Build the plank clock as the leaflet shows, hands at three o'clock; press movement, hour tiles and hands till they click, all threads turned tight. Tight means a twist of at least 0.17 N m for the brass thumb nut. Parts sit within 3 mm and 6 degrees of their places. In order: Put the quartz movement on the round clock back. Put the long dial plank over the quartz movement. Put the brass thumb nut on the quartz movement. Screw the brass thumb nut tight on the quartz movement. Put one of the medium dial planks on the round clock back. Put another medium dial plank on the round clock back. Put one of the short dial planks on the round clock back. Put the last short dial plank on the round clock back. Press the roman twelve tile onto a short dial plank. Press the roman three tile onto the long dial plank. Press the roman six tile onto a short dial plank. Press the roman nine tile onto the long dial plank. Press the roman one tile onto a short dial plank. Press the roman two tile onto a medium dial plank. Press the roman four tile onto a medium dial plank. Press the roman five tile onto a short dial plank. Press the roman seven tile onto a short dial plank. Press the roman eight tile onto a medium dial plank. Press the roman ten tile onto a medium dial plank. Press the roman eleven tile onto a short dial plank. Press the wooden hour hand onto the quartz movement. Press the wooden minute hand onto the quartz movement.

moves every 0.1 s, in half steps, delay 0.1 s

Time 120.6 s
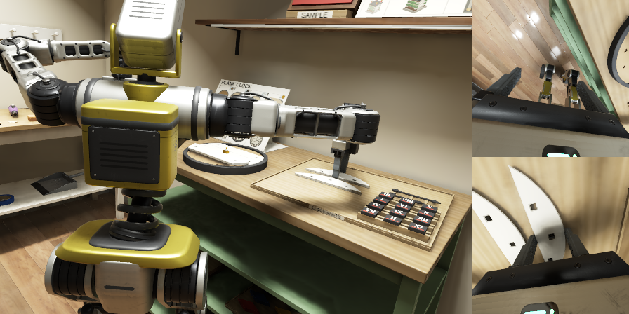C518 R600599524500600500562500578056e583542454 L413563525500600500600500500110e347519497

R500500500500500500490
R500500500500500500490
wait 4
R500488500
R498472500
R491448506
R479434514
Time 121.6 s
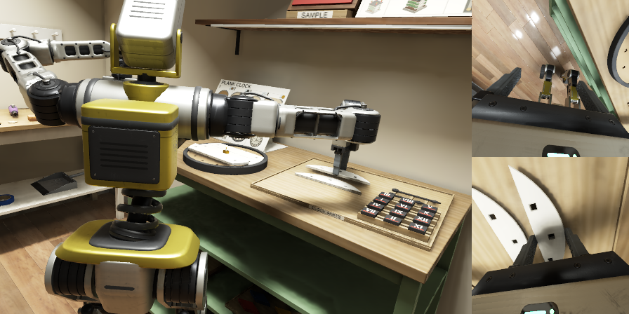C518 R600593524500600500562500578056e583542454 L413563525500600500600500500110e347519497

R453442531498502500500
R430464545
R416484555500502500500
R413494556
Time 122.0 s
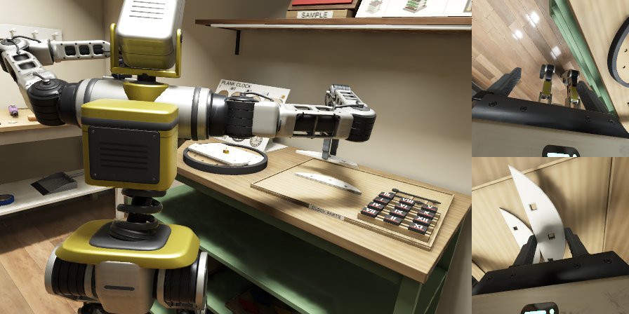C518 R584584535500600500563500577056e582542462 L413563525500600500600500500110e347519497

R411500556500502500500
R411500558500504500500
R413500558
R413500558
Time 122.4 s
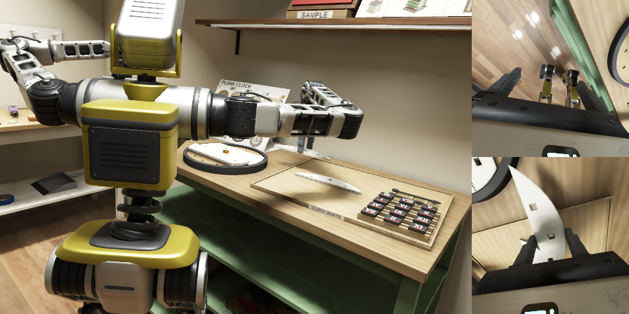C518 R567584545500600500565500576056e577543475 L413563525500600500600500500110e347519497

R413500556500502500500e468496567
R411500556500504500500
R411500558
R413500558502502502500
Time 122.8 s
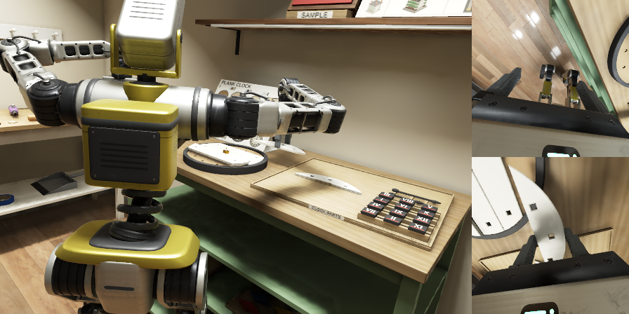C518 R548585558500600499566500575056e569543490 L413563525500600500600500500110e347519497

R413500556502502500500
R413500556502504500500
R416502555
R423506550500502500500
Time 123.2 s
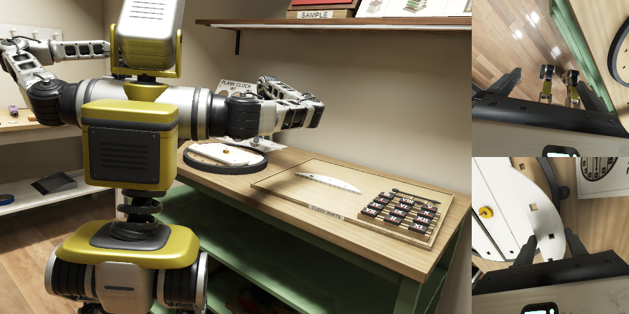C518 R530585570500600500568500573056e556543504 L413563525500600500600500500110e347519497

R442520537
R463534523
R484534511
R495524503
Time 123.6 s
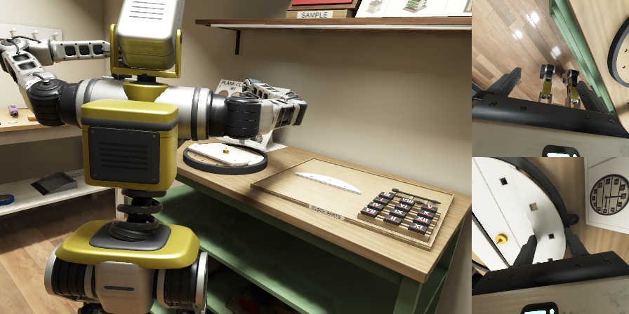C518 R520591575500600500568500573056e548545510 L413563525500600500600500500110e347519497

hold
R500502500
hold
hold
R500500500
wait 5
R500508502500502500500
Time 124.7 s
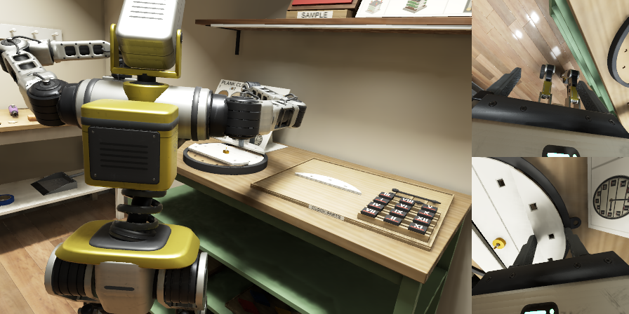C518 R520592575500600500568500573056e548546510 L413563525500600500600500500110e347519497

R498516502
R498520502
R500516500500500500510
R500508500500500500507
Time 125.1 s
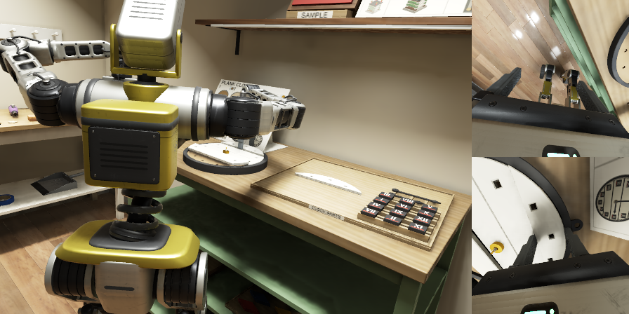C518 R520595576500600500569500573058e548547510 L413563525500600500600500500110e347519497

R500502500
hold
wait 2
R500486500
R503472496
